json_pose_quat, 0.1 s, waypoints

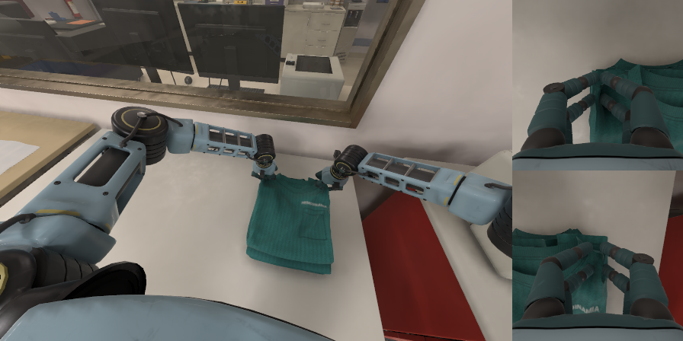R 585 -147 98, 31 2 -95, 7 -100 0, 8, tips 19 -14 129, 19 11 129, -19 12 129, -19 -12 129. L 571 102 96, 31 2 -95, 6 -100 0, 0, tips 19 11 128, 19 -6 127, -19 -10 128, -19 9 129. Base. Head 15 50. Camera 129 20 660, 62 17 -77, 26 -97 0
{"right": {"position": [0.585, -0.147, 0.098], "rotation": [0.006, -0.987, -0.032, -0.156], "gripper": 0.008, "thumb": [0.019, -0.014, 0.129], "index": [0.019, 0.011, 0.129], "middle": [-0.019, 0.012, 0.129], "ring": [-0.019, -0.012, 0.129]}, "left": {"position": [0.571, 0.102, 0.096], "rotation": [0.007, -0.987, -0.032, -0.158], "gripper": 0.000, "thumb": [0.019, 0.011, 0.128], "index": [0.019, -0.006, 0.127], "middle": [-0.019, -0.010, 0.128], "ring": [-0.019, 0.009, 0.129]}, "base": [0.000, 0.000, 0.000], "head": [0.262, 0.873]}

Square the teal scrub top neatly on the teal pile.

{"right": {"position": [0.585, -0.146, 0.098], "gripper": 0.000, "thumb": [0.019, -0.011, 0.129], "index": [0.019, 0.007, 0.128], "middle": [-0.019, 0.007, 0.128], "ring": [-0.019, -0.007, 0.128]}, "left": {"position": [0.571, 0.102, 0.097], "thumb": [0.019, 0.008, 0.128], "index": [0.019, -0.002, 0.125], "middle": [-0.019, -0.002, 0.125], "ring": [-0.019, 0.002, 0.126]}, "head": [0.260, 0.872]}
